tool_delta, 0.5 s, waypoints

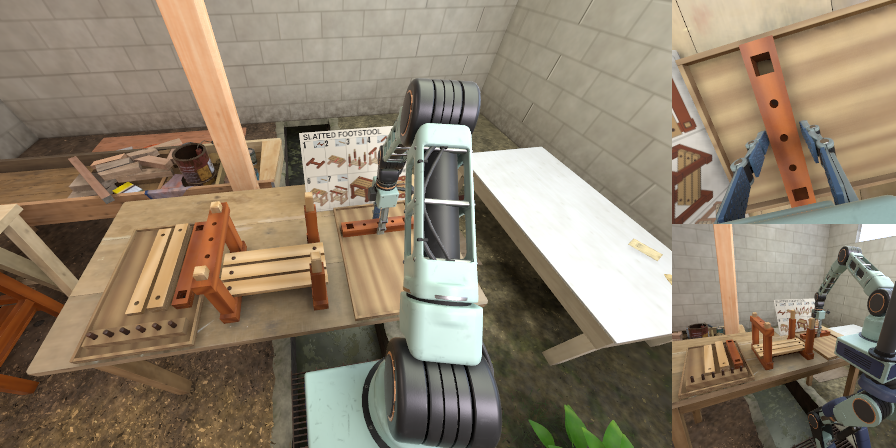R 156 695 613, 0 100 0, 15 0 -99, 56. Base. Camera 1457, 0 75 66, 100 0 0

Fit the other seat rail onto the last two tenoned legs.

R500500500500500500452
